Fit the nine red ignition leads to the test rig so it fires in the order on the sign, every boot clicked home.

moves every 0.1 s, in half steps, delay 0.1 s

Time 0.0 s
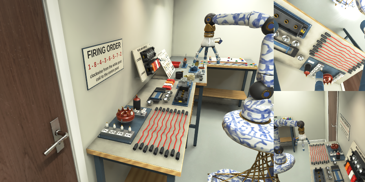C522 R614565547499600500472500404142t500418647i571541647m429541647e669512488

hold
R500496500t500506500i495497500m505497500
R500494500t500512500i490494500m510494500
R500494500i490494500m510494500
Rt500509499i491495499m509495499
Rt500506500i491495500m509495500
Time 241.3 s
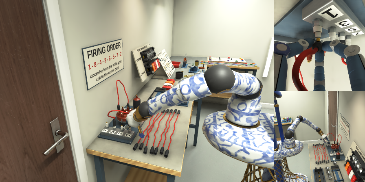C522 R485635466463568563409460490014t500480647i508508644m488506648e565548390

R501504498500500500500t500504498m506497498
Rt500505498m509499495
Ri500497500m513496494
Rt500516493i486489491m526487483
Rt500526485i474482478m537480470
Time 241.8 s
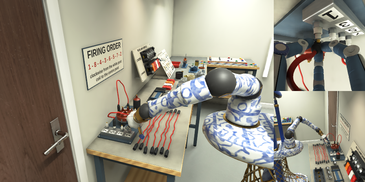C522 R485635466463567564409459490013t500480646i508507644m487506648e566549389

Rt500529482i471481472m539478464
Rt500529482m539479464
Ri473481473
hold
hold
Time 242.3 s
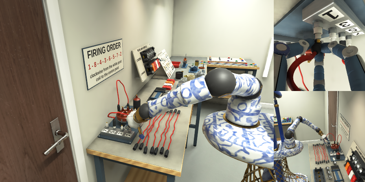C522 R485635466463567564409459490009t500482646i505507643m490505647e565550389

R501496498
R498490499
R497478503
R498470508499496498500t500524486i478484480m533482472
R502464509494490490500t500521489i481486485m529484478
R506462510490486485500
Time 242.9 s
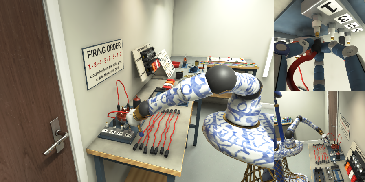C522 R484631466462567564409460489009t500481646i505506643m491505647e566546390

R508462509487480480500t500522488i480485483m530483476
R512464510486476477500t500525485i476483478m533481471
R513466512484474475500t500528483i473482475m536480467
R513470518482474476500t500529482i472481473m537479465
R512474530481472478500
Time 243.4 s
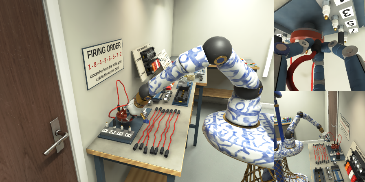C522 R487622469465580549407474475009t500481646i505506643m491505647e567525409

R513480541481470480500e509450613
R514484548483470481500e509462613
R512486547482470482500t500527484i474482476m535480468e509472613
R511486551480470482500t500528483i474482475m535480467e511482609
R510488553480470484500t500529482i472481473m537479465e508494598
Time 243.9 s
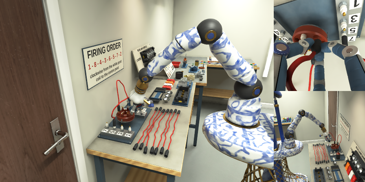C522 R490617478470591528412485454009t500481646i505506643m491505647e569512437

R507492556481470486500
R502496559482472489500t500527484i474482476m535480468
R498500560484474491500t500525486i477484480m532482473
R494502557487478494500t500522488i480486483m529483476
R496502545490484497500t500521489i481486484m528484478
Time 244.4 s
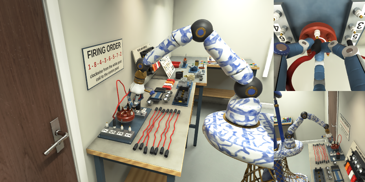C522 R492616492477597507425487435009t500481646i506506644m491505647e570514460

R498502529492488498500
R500502515
hold
R500500500
hold
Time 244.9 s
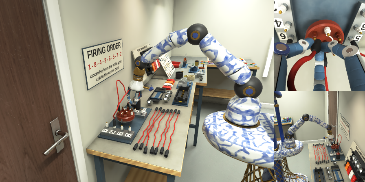C522 R491616499479598500431485429009t500481646i506506644m491505647e568518468

R498500501
R490500506501502498500
R479500509501504496500
R467500514504504493500
R458500517505506491500
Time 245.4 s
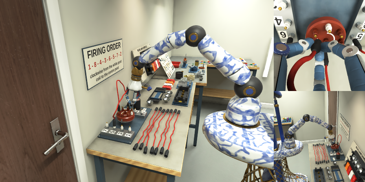C522 R488616500481598501429487431009t500481646i506506644m491505647e567520468

R453498520505506491500
R455500520502506492500
R461502514502504494500
R468506510503504497500
R477506506
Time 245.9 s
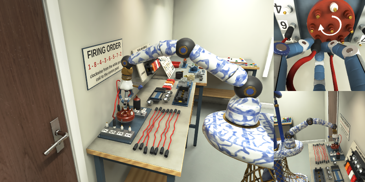C522 R477616505489599504425494434009t500481646i506506644m491505647e556533469

R484504504
R493502502
hold
R500500500
hold
hold
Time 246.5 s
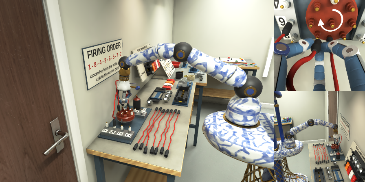C522 R475617505489599505425495434009t500481646i506506644m491505647e554538470

R499506502497500497500
R499514504495500495500
R499520504
R499520502
R496516501501500498500
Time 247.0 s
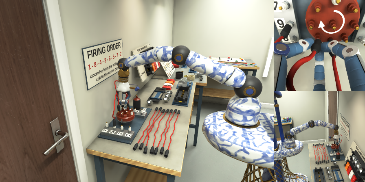C522 R474620506491600503425495434009t500481646i506506644m491505647e552542471

R491512502499500496500
R487510501498500493500
R487510501497500495500t500525486i477484480m530482474
Rt500528484i475483477m530480471
Rt500531481i472481473m532479467
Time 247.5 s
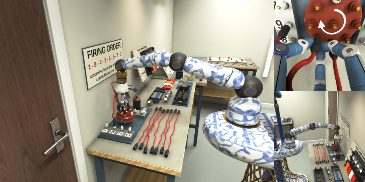C522 R473622506495600502425498434007t500480646i506506644m496505645e549551472

R494508498500500500500
hold
hold
hold
R492516500
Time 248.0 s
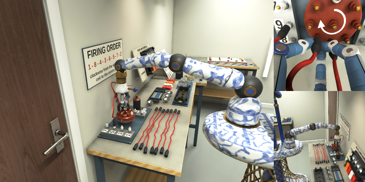C522 R473622506496600503424499435007t500481646i506506644m497506645e549552473

R490524499
R492532500
R492538500
R492538500
hold
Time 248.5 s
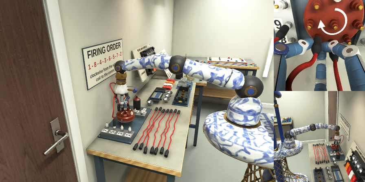C522 R472624506496600503424499434006t500481645i506507643m499506645e548555473

R494528498
hold
R494524498t500527485i474482476m527480472
R496510499t500524488i478484481m523482477
R499494498t500521490i480485484m521483481
R499492498t500519491i482486486m519484483
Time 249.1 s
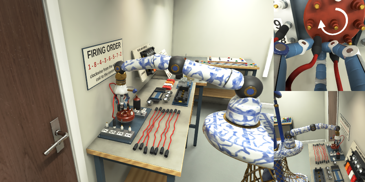C522 R472624507496600503424499434007t500481645i506507644m498506645e548555473

Rt500519491i484488487m518485484
Rt500518491i485489488m517486485
Rt500518492i486489489m516487486
Rt500517493i486490490m515487487
Rt500512495i492493494m508492492
Rt500503498i505501499m493500498
Rt500497500i514506502m483507501
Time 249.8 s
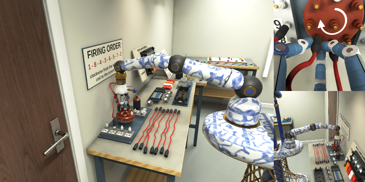C522 R472624506496600502425499434008t500479647i507506644m497505645e549554473

Rt500496500i514506503m481508502
Rt500496500i512506503m482509503
Rm487506501
Ri502501500m492504500
Rt500501500
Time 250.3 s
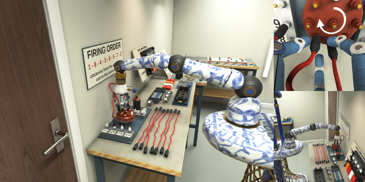C522 R472623506496600502425498434036t500474647i521512647m476514647e549554473

hold
Rm501499500
Rm505497500
Rm506497500
hold
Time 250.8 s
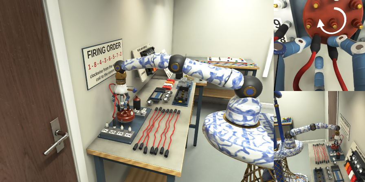C522 R472623506495600502425498434038t500475647i522512646m473515647e549553473

R501494502m503499500
R501486502
R507478504499500502500
R512472508501500504500
R519468514502500507500
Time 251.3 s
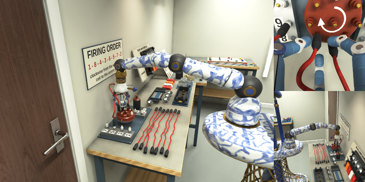C522 R472621507495600502425498434034t500475647i522512646m478513647e549551473

R522470517504500507500
R526472518504500507500
R527472516502500507500
R530474513501500504500
R530476511
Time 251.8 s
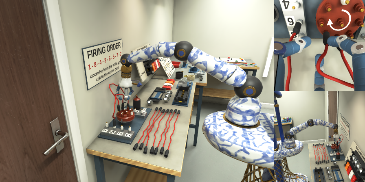C522 R478614511488599505425494434034t500475647i522512646m478513647e556536472

R526480510
R523484508
R513490504
hold
hold
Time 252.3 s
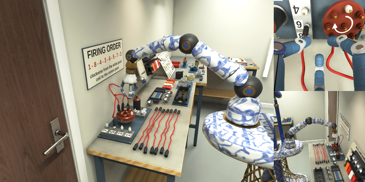C522 R484609513488599505425494434034t500475647i522512646m478513647e561529472

R500500500
Rt500501500i499500500m501500500
R503500497498504499500t500502499i497499499m503498499
R507500491496510501500t500501500i499500500m501500500
R516504482491522502500t500502499i497498499m503498499
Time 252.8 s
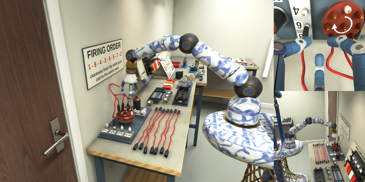C522 R485609512488599504424493436031t500476646i520512646m479512646e561529472

R527508470487534502500t500508497i491494496m509494496
R534510460480542503500t500499500i501500500m499500500
R538512455479550502500t500504499i495497498m505497498
R541514451477552500500t500497502i504503502m496503502
R541516449475554499500i503502502e522470481
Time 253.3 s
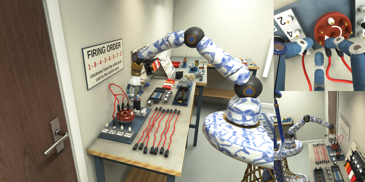C522 R492612503485599494407484467023t500479645i516509645m483509645e566521470

R543516450473554499500
R543516452474552497500m498501501
R543516452473552494500
R541516449473552492500t500499500
R541516449473550492500
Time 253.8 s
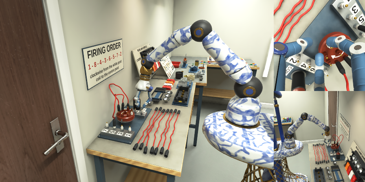C522 R503616490481596480403484518029t500478646i520511647m480511646e572514466

R541516451474550490500
R543516452472550490500
R543516452470550487500
R543516452469548485500
R541516451469546485500
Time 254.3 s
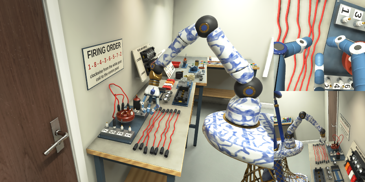C522 R514621476477591466421502561029t500477646i520511647m480511646e577509465

R541516449469546483500
R541516449469546483500
R541516451470546481500
R541518451469544479500
R541518451467544478500
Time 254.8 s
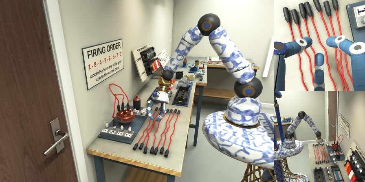C522 R524625463473584453454532583029t500477646i520511647m480511646e580508466

R543518450467542478500
R543516450467542476500
R541516449468540474500
R538518453468540474500e485514508
R538522455466538474500
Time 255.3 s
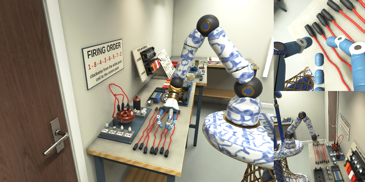C522 R535629449469574440496562579029t500477646i520511647m480511646e580509468

R531526457468534474500
R523528463474528476500
R512526472480520482500
R505522483488512490500
R500516492493508496500
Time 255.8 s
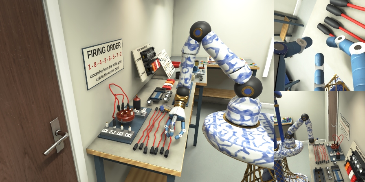C522 R541636440466565432528576559029t500477646i520511647m480511646e574515472

hold
R500500500500500500500
hold
R500500500
R493506488507500498500
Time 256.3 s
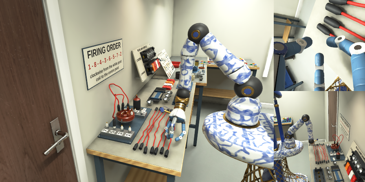C522 R541637439465564432530577557029t500477646i520511647m480511646e572517474

R485516473515500492500
R480522459522500490500
R478524454526502489500
R477524456526502489500
R479524459524502488500
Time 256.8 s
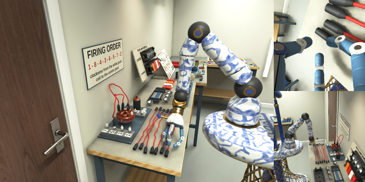C522 R536643431470577443535564568029t500477646i520512647m480511646e570516465

R485520471517500492500
R496516486
R502512499
R504506499
R512500495
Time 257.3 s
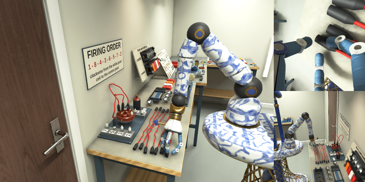C522 R534647426474583451538556574030t500477646i520511647m480511646e567516457

R519498491
R520500489i499501500
R517500490
R509500496495500503500
R499500504488500507500
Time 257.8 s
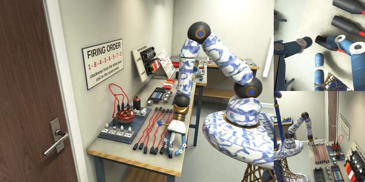C522 R538647424473583451538556574030t500477646i520511647m480511646e567516456

R493504509482502512500i499501500
R495510509478502512500i499501500
R498514506480500511500
R501516504483500510500
R504512501490500506500
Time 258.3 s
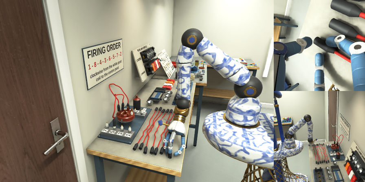C522 R537649425466571439533570563029t500477646i520511647m480511646e563523464

R502504501495500503500
Ri500501500
hold
Rt500502500i497499500m503499500
Rt500508500i490495500m511495500
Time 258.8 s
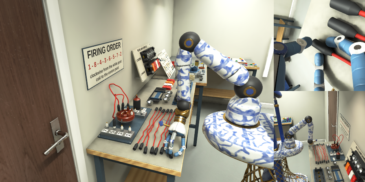C522 R537650425465568436531573561028t500477646i519510646m481511646e561526467

hold
Rm508496500
R500500500i493498499m506498499
Ri494500498
Rm506500498
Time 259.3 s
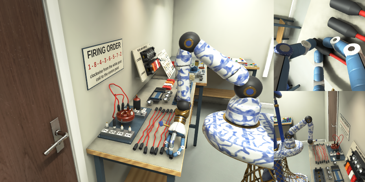C522 R537650425465568436531573561016t500485646i515507648m485507648e561526467

Ri494500498
hold
hold
R498494499
R494486498
R486468498
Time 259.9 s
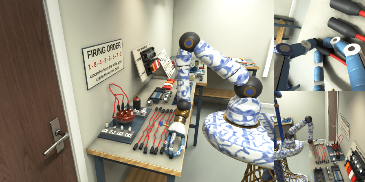C522 R537649425465568436531573561016t500485646i515508648m485507649e561526467

R478450498501502498500
R470428498501506498500
R464412496501510498500
R459404497502514499500
R457406498502516499500
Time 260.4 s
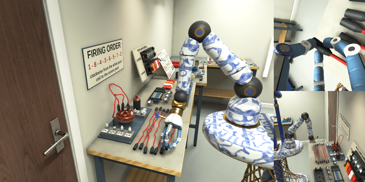C522 R531635425463569438534572560016t500485646i515508648m485507649e572513462

R451420511502518499500
R446440528501518498500
R439468547500518500500
R434494562500518500500
R429510573502518501500
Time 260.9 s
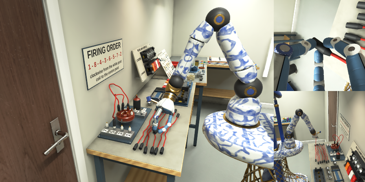C522 R518617430455571446544570555016t500485646i515508648m485507649e585503456

R429516580502520501500
R429518582502520501500
R429518582500520500500
R429520580499518502500
R435524575499518502500
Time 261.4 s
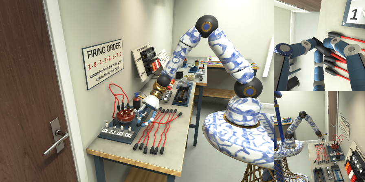C522 R499621450448572454553570548016t500485646i514508648m485507649e575510463

R445530563501516502500
R459534549501512502500
R475534528501508502500
R488528513
R497516503
